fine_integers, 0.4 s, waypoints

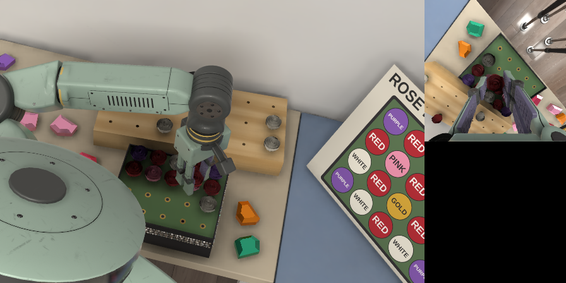R 554 7 155, 1 0 -100, -92 38 -1, 31. Base. Camera -137 -300 1261, 56 23 -79, 54 -83 13
55411,709,15512,-17360,26023,-68,3092,0,0,0

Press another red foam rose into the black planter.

54324,539,13247,-17399,26130,-42,2241,-83,66,-2
